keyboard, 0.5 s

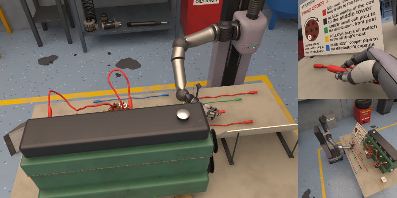R 313 1055 902, 93 37 8, 9 0 -100, 0, tips 16 29 106, 16 53 108, 5 29 64, -9 36 90. Base. Camera 1102, -3 72 69, 100 4 0

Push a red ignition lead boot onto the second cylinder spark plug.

> thumb 1 6 -2 ring 0 -2 -2
